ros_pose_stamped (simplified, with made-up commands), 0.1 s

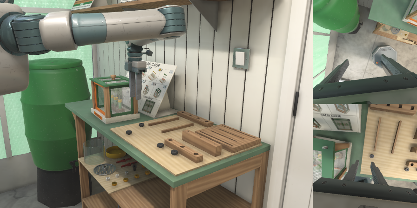R 545 -279 150, -1 0 -100, -44 -90 0, 46. L 397 419 339, 0 0 -100, 0 -100 0, 128. Base. Camera -484 -1012 456, 83 50 -26, 52 -86 0
right_pose: {position: {x: 0.5447, y: -0.2787, z: 0.1502}, orientation: {x: -0.974, y: 0.228, z: 0.003, w: 0.002}}
right_gripper: {position: 0.0457}
left_pose: {position: {x: 0.3970, y: 0.4191, z: 0.3386}, orientation: {x: 1.000, y: 0.000, z: -0.001, w: 0.000}}
left_gripper: {position: 0.1280}
base: {forward: 0.0000, left: 0.0000, turn_left: 0.000}

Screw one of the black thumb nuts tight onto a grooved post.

right_pose: {position: {x: 0.5366, y: -0.3090, z: 0.0940}, orientation: {x: -0.974, y: 0.224, z: 0.003, w: 0.002}}
left_pose: {position: {x: 0.3966, y: 0.4192, z: 0.3387}, orientation: {x: 1.000, y: 0.000, z: -0.001, w: 0.000}}
